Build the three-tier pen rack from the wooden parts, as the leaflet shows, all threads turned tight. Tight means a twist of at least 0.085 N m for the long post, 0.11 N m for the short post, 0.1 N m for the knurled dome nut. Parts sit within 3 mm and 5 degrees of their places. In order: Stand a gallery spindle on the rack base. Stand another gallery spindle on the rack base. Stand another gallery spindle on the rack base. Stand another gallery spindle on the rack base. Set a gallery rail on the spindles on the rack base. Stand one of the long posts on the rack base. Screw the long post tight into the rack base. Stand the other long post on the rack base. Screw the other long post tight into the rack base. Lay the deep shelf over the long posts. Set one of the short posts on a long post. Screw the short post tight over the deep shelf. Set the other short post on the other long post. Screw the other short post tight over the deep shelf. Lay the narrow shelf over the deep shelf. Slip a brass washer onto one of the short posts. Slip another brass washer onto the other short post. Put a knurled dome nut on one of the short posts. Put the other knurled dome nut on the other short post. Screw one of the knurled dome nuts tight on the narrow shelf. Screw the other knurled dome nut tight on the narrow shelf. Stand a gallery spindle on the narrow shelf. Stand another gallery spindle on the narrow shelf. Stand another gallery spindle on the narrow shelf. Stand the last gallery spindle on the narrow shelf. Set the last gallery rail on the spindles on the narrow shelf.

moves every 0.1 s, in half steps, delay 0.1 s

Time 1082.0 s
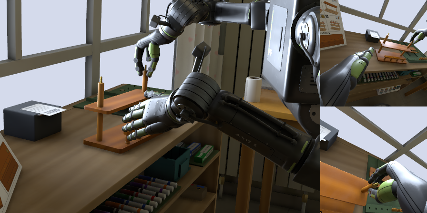C515 R493573628495600503415494553012t513536624i524561625m506563626r490542556l478542551e545530685 L514576513535557574592493462028t556396574i526359600m504347602r482355597l460377585e587575446

R503498506500394500500t501491500i500505500m500506499r500498503l500498504
R503498506499396501500m500504500r500498506l500499503
R500498506499406501500m500501500r500498505l501498506
R499496504497416500500t501499500
R499498504499420499500r500500502l501499504
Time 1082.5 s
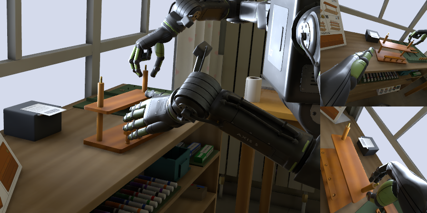C515 R493573629495600499406495467025t514527624i524566625m506567625r490540562l479539557e569528695 L514576513535557575592493462028t556396574i526359600m504347602r482355597l460377585e587575446

R497498503499422501500r500500502l500500502
R497498503497424500500r500500502l500500502
R497496503497422500500r500500502
R499498501499416501500r500500502e460500492
R499498501500408500500
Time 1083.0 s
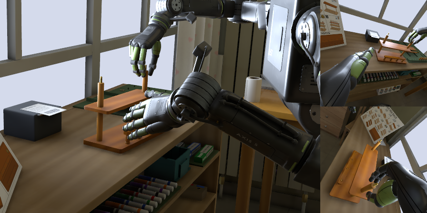C515 R493573630497600495451494413024t515527624i524566625m506567625r490540565l479539559e567528694 L514576514535557574592493462028t556396574i526359600m504347602r482355597l460377585e587575446

R499496501500400500500r500500501
R499498499499392499500
R499498499499386499500
R499498499500382500500e395502439
R499498499501404499500t500504500i500495500m500495500
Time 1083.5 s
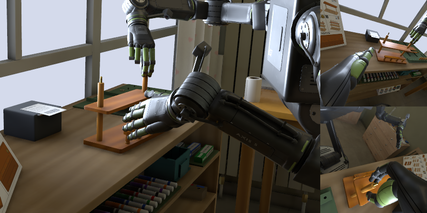C515 R492573630502600494547494412024t515527624i524566625m506567625r490540566l479539560e543530684 L514576514535557574592493462028t556396574i526359600m504347602r482355597l460377585e587575446

R501498499501450499500
Rt500504500i500495500m500495500
Rt500503500i500494500m500495500
Rt500503500i500495500m500495500
Rt500503500i500494500m500499500
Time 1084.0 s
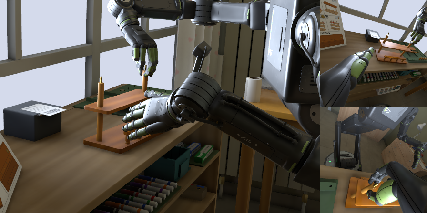C515 R492573630504600495565494424012t515533624i524559626m506561626r490540566l479539560e538530680 L514576513535557574592493462028t556396574i526359600m504347602r482355597l460377585e587575446

Rt500504500i500499499
Rt500504500
Rt500501500i499497499m500498499
Rt500503499i499493499m500495498r500500499l500500499
Rt501505498i499492498m500494498r500500497l500500497
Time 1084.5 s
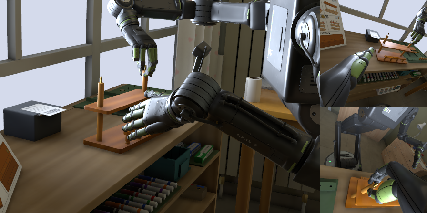C515 R492573630504600495565494424009t515535624i524558626m506560625r490540565l479539559e538530680 L514576513535557574592493462028t556396574i526359600m504347602r482355597l460377585e587575446

Rt501506498l501500497
Rt501507498r500500497
Ri499496499r500500497l501501498
Rl500500498
Rr500500497l500500498
Rr500500497l500500498
R501498501500520500500
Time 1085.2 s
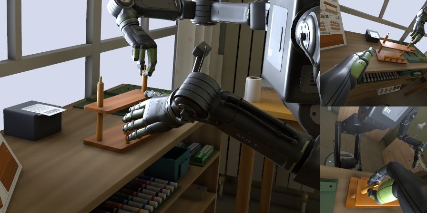C515 R492573630504600495565494424008t515535624i524556626m506559625r491540559l479539554e538530680 L514576513535557575592493462028t556396574i526359600m504347602r482355597l460377585e587575446

R504498501501564501500
R506500500501600501500r499501499l500501498
R507500499501616501500t501508497
R506500500499614501500t501509497i498495498m500495498e599484547
R504500499499604501500t501510497i498494498m500494498r500501499l500501499
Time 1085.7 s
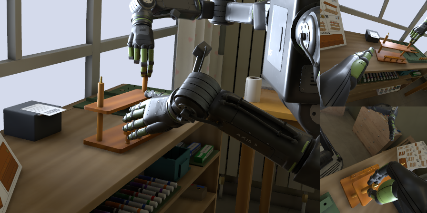C515 R493573630499600495487495401007t515535624i524556626m506559625r490541558l479541552e558529692 L514576513535557574592493462028t556396574i526359600m504347602r482355597l460377585e587575446

R503500497499596501500
R503500497499588501500r500501499
R503500497501580501500t502511497r500501499
R501500496501578501500
R500500497500578500500
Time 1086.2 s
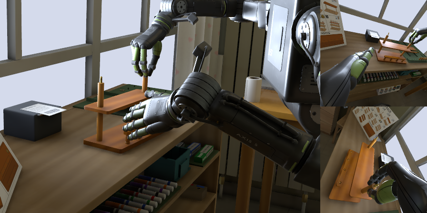C515 R493573629495600497420494440007t515535624i524555626m506559626r490542556l478541551e571527695 L514576513535557574592493462028t556396574i526359600m504347602r482355597l460377585e587575446

R500500497500578500500
R499500496500578500500
R499500496501590501500
R499500496501604501500
R496500496501612501500e375514445
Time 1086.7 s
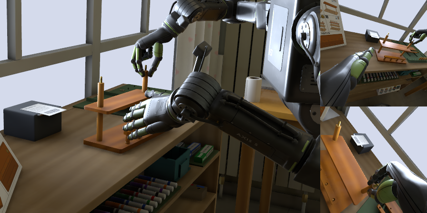C515 R493573628494600501401494516007t515535624i524555626m506559626r490542556l478541551e558529692 L514576514535557574592493462028t556396574i526359600m504347602r482355597l460377585e587575446

R496500496500612500500t502509497i499495498r500501500
R497498497503578500500t501504499i500498499m500498499
R499498499503528500500t500499500i500501500m500501500r500499500
R501500501501468499500t500498500i500503500m500503500r500499500
R503500503500416497500t501496500i500505500m500505500
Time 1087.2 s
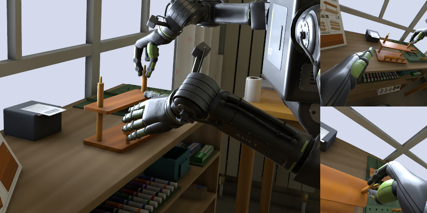C515 R492573628494600503418493557010t514533624i524556625m506561626r490542556l478541551e544531684 L514576513535557575592493462028t556396574i526359600m504347602r482355597l460377585e587574446

R506500506500396497500t501492500i500511500m500508499r500500503l500500502
R504498507499396499500m500505499r500499504l500499503
R503496506497402500500t500496500m500502500l501498506
R501498504497412500500i500502500r500499506
R499498504499420501500t500501500l500500503
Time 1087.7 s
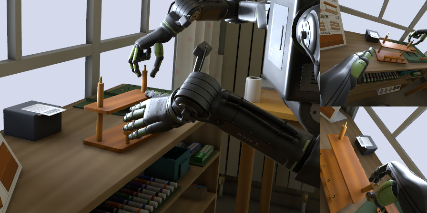C515 R493574629495600499404495471026t515526624i524567625m506567625r490540561l479540556e568528695 L514576513535557575592493462028t556396574i526359600m504347602r482355597l460377585e587574446

R497496503499422501500r500500504l500500502
R497496503497424500500l500500502
R497498503497424500500r500500502
R499498501497420500500
R499498501499412499500e446504486
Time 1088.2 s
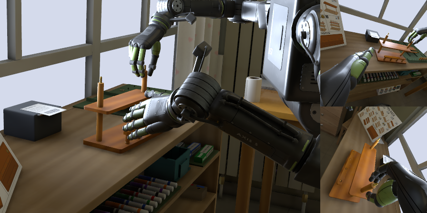C515 R492573630497600495454494411025t515527624i524567625m506567626r490540566l479540559e567528695 L514576514535557574592493462028t556396574i526359600m504347602r482355597l460377585e587574446

R499496501500404500500
R497496500500394500500
R499498499499386499500
R499498499499382499500e398508442
R499498499500384500500t500503500i500496500m500496500
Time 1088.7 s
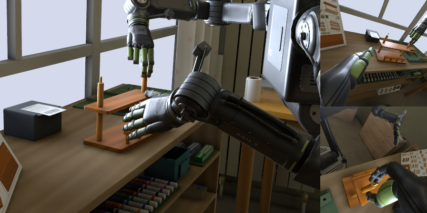C515 R492573630502600494541494409025t515527624i524567625m506567626r490540566l479540559e544531684 L514576514535557574592493462028t556396574i526359600m504347602r482355597l460377585e587575446

R501498499500420500500t500505500i500495500m500494500
R503498500501466499500i500495500
Rt500504500i500495500m500494500
Rt500504500i500495500m500494500
Rt500504500i500495500m500499499
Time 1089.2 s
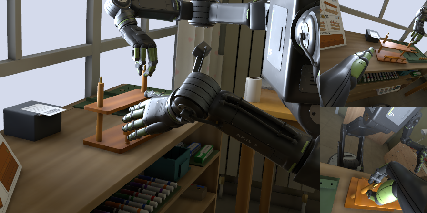C515 R492573630505600495570493429012t515533624i524560626m506561626r490540566l479540559e536531678 L514576513535557574592493462028t556396574i526359600m504347602r482355597l460377585e587575446

Rt500504500i500494500
Rt500501500i500499500m500497499
Rt500504498i499497498m500493498r500500499
Rt500507498i498496498m500491498r500500497l500500497
Rt501508497l501500497
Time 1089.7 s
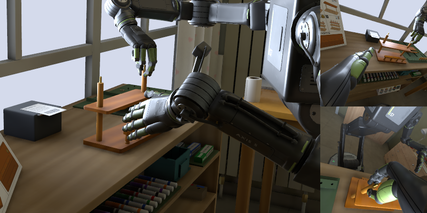C515 R492573630505600496570494429008t515535624i524557625m507559626r490540564l479540558e536531678 L514576513535557575592493462028t556396574i526359600m504347602r482355597l460377585e587575446

Rt501507498i499497499m499494498r500500497
Rt501508497m499493497r500500497l501501498
Rt500507498m499494497l500500498
Rr500500497l500500498
R501498501501504501500r500500497l500500498
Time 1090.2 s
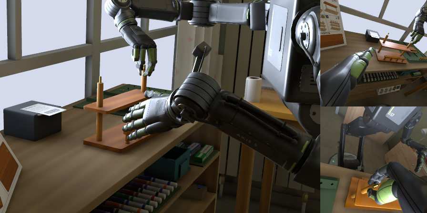C515 R492573630505600496570494429008t515535624i523557625m506559626r491540560l479540554e536531678 L514576513535557575592493462028t556396574i526359600m504347602r482355597l460377585e587575446

R503500500501540501500l500501498
R506500500501586501500e571494553
R507500501499612501500t501508498r499501498l500501498
R506500500499618501500t501509497i499496499m500493498
R504500499499612501500t501510497
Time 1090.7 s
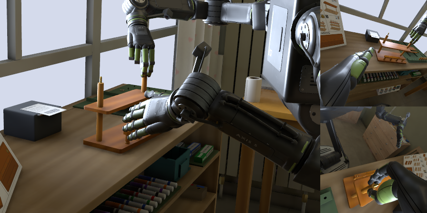C515 R492573630500600495504495400008t515536624i524557625m506559626r490541557l479541552e554530690 L514576513535557575592493462028t556396574i526359600m504347602r482355597l460377585e587575446

R504500499499606501500i499495498m500492497r500501499l500501499
R503500497499596501500
R503500497500586500500r500501499
R503500497500580500500
R501500496501578501500
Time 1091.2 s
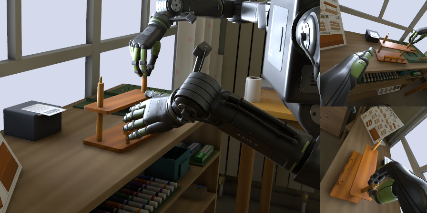C515 R493573629496600496427494431007t514536624i524556625m506559626r490542556l478542551e570528695 L514576513535557575592493462028t556396574i526359600m504347602r482355597l460377585e587575446

R501500496501576501500
R500500497500576500500e480496497
R499500496500580500500
R499500496501590501500
R499500496501600501500e402526463
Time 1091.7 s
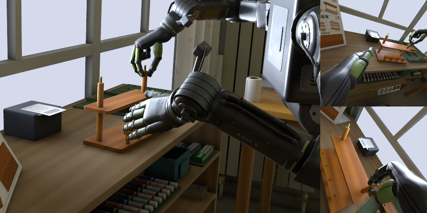C515 R492573628494600500400494498007t514536624i524556625m506559626r490542556l478542551e563528693 L514576513535557574592493462028t556396574i526359600m504347602r482355597l460377585e587575446

R496500496500610500500e378520445
R496500496500612500500t502508497i499497499m500494497r500501500
R497498497503574500500t501503499i500499500m500498499
R500498497503522500500t501500500i500501500m500501500r500499500
R501500501501462499500t500497500i500504500m500503500r500499500
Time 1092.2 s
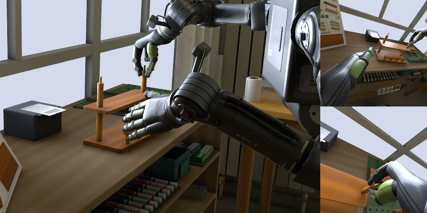C515 R491573628494600504423493564008t514535624i524556625m506560626r490542556l478542551e541532682 L514576513535557574592493462028t556396574i526359600m504347602r482355597l460377585e587575446

R504500504500412497500t500495500i500506500m500504500
R507500507500392497500t501492500i500509500m500507499r500499502l500499501
R504498507500394500500m500505499r500499506l501498505
R501498504499402501500t501497501i500505501r500499505l500498504
R500498503497412500500m501500500l501498506
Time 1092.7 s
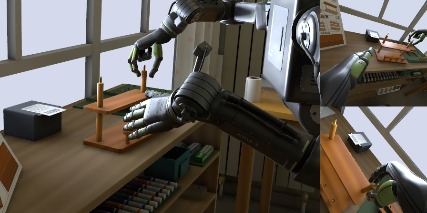C515 R492574629494600500402494483025t515527624i524565625m506567625r490540561l479540555e566529694 L514576514535557574592493462028t556396574i526359600m504347602r482355597l460377585e587575446

R499498504499420499500r500500502
R499496504497422500500r500500502l501499504
R497496503497422500500r500500502l500500502
R499496501497422500500r500500502e480498497
R499498501497420500500r500500502
